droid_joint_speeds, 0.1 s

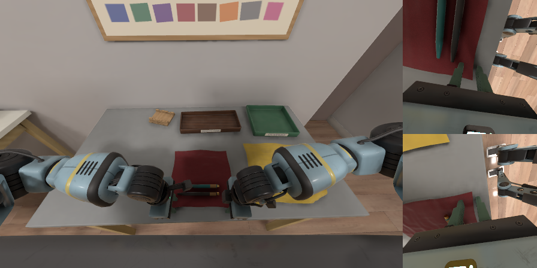R joints 105 35 -114 131 -119 65 13, 310 -97 14, 1 16 -99, -100 1 -1, 28. L joints 92 39 -100 132 59 -75 5, 310 101 14, 1 -16 -99, -100 1 -1, 29. Torso joints 423. Base. Head 0 49. Camera 182 0 548, 66 0 -75, 0 -100 0

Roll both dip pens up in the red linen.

[-0.01, 0.03, -0.01, 0.04, -0.04, 0.01, 0.02, 0.87, 0.00, 0.00, 0.00, 0.01, -0.01, -0.01, 0.01, 0.87, 0.000, 0.000, 0.000, 0.00, 0.00, 0.00]
